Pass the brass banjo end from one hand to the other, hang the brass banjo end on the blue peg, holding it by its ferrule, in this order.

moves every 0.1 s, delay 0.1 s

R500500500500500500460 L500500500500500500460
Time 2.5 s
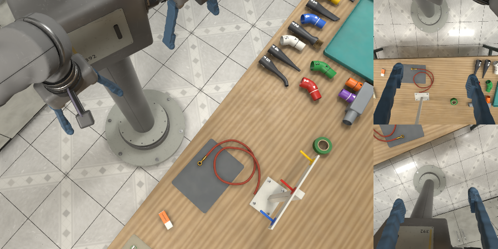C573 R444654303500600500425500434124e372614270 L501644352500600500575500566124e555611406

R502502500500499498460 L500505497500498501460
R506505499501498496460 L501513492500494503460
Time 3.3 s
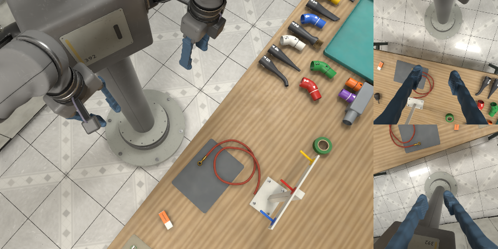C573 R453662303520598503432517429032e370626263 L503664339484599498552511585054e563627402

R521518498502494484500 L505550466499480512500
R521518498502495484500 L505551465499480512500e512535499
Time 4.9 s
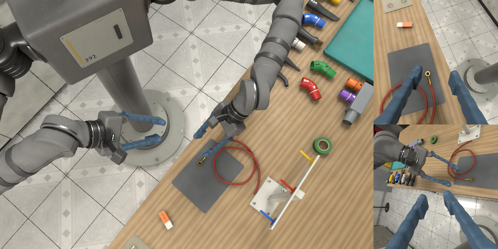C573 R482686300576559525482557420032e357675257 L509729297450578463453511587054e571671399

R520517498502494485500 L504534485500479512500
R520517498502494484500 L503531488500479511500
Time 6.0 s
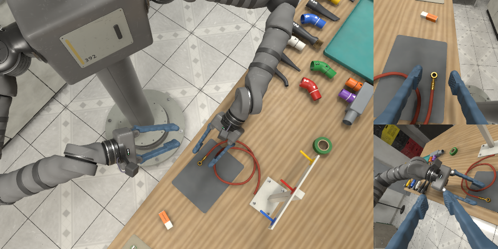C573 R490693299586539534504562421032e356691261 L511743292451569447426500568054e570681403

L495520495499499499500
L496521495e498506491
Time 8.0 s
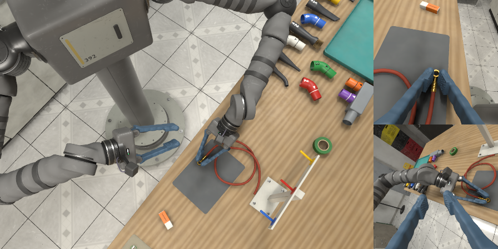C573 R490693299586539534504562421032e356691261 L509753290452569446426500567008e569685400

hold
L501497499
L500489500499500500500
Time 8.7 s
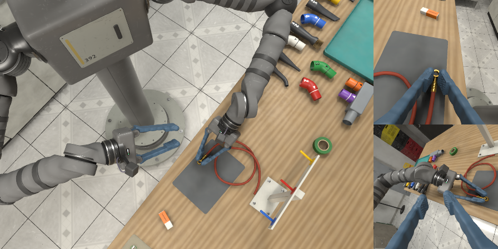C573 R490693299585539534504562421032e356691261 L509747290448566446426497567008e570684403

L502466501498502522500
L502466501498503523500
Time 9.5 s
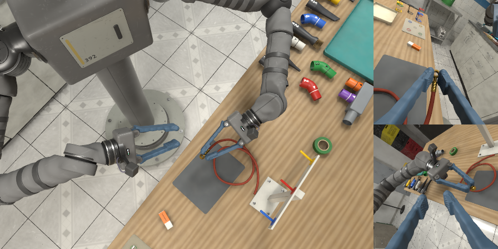C573 R490693299585539534504562421032e356691261 L511724291420528447440464571008e568692408

R505500500 L507464501498503523500e497509497
R510500500 L507464502498502524500
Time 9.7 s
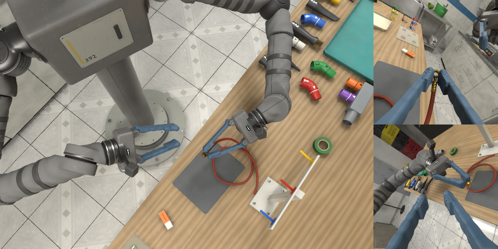C573 R490693299586539534504562421032e356691261 L513717291416517449447457573008e567694407

R517499500 L508464502498502524500
R522498500 L509464502498503524500
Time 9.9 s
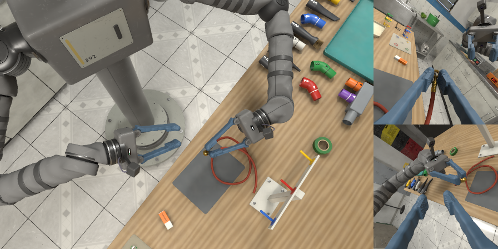C573 R492693299585539534504562421032e359691260 L514711292414505450454451574008e566695407

R525498500 L509464501498503523500
R526498500 L509464501498503523500
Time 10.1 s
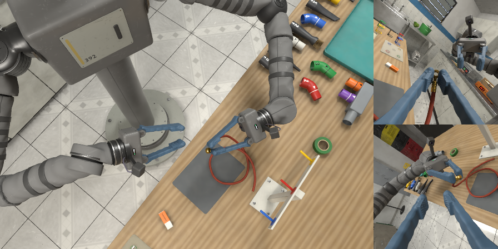C573 R496693299585539535504562421032e363692259 L515705292413492451462446575008e566697406

R526498499 L509464502498502523500
R526498499 L509464502498502524500
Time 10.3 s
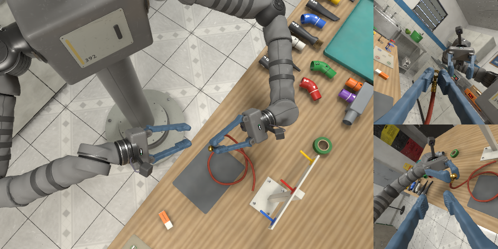C573 R501693299585539535504562421032e368692259 L517699292414480453471442577008e565700405

R526499499 L509464502498502524500
R525498500 L509466501498503523500e495510496
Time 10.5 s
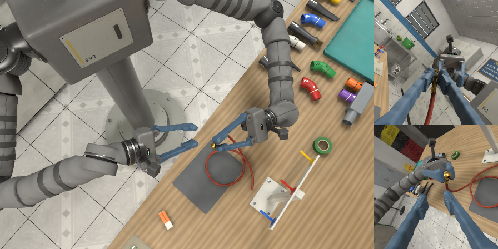C573 R505692299585539535504562421032e373691258 L518693292417468454480440577008e564702405

R521498499 L508472501499502519500e496508496
R515499499 L506480501499502514500
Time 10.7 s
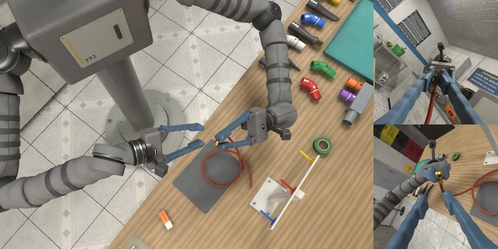C573 R510692299585539535504562421032e377691258 L520687293422457456489439578008e563703404

R508500500 L503489501
R504500500
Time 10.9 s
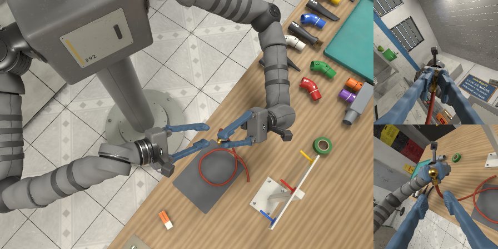C573 R512692299585539535504562421032e379691258 L521684293425451457495439579008e563704403

hold
L500500500500500501500
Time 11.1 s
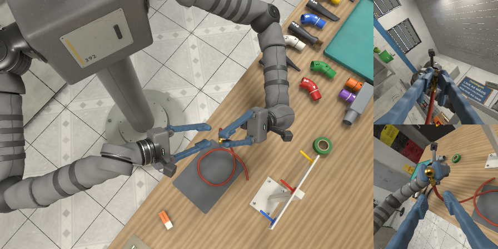C573 R513692299585539534504562421032e379691258 L521683293425449457496439579008e563704403

hold
hold
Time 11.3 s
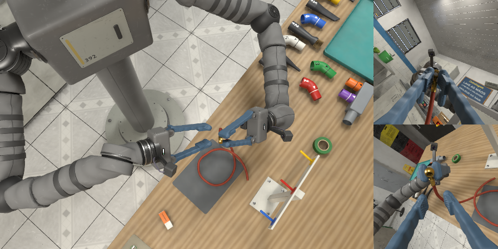C573 R513692299585539534504562421032e379691258 L521683293426449457496439579008e562705403

R505499500499499502494
R511499500499497503500
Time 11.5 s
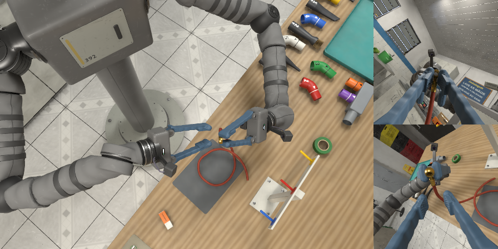C573 R513692299585539534504562421032e379691258 L521683293426449457496439579008e562705403

R515498500498496504500
R516499500498496504500
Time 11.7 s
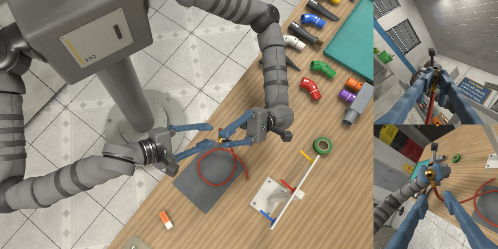C573 R515692299584541536504561421032e383689258 L521683293426449457496439579008e562705403

R513499500498497503500
R511499500499498502500
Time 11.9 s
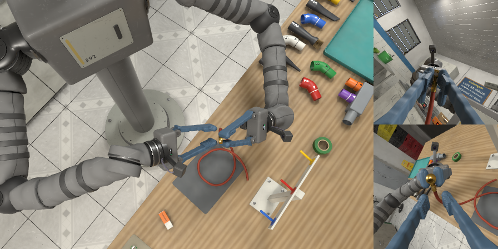C573 R517692299582543537504560420026e386687258 L521683293426449457496439579008e562705403

R508499500
R506499500
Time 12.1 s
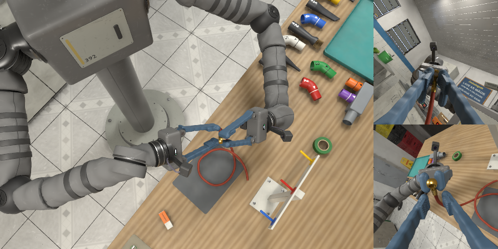C573 R519691299581544538505560420026e388686258 L521683293426449457496439579008e562705403

hold
hold
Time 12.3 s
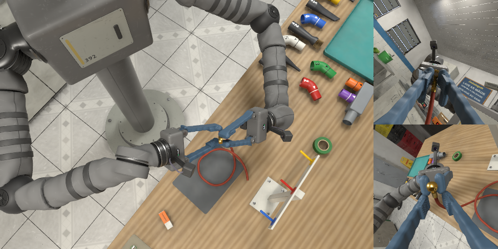C573 R520691300581545538505560420026e389686258 L521683293426449457496439579008e562705403

hold
R500500499500500500482
hold
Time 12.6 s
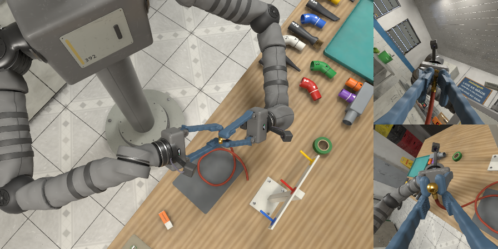C573 R520691299581545538505560420026e389686258 L521683293426449457496439579008e562705403

hold
hold
hold
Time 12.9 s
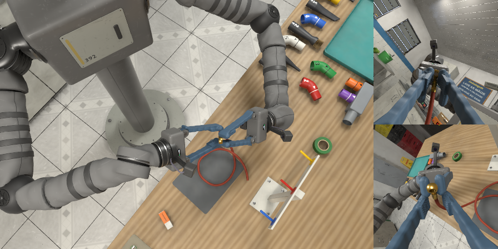C573 R520691299581545538505560420016e389686258 L521683293426449457496439579008e562705403

hold
hold
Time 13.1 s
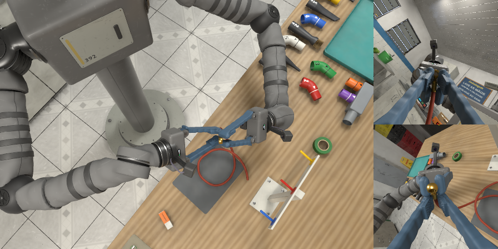C573 R520691299581545538505560420008e389686258 L521683293426449457496439579008e562705403

hold
L500500500500500500518
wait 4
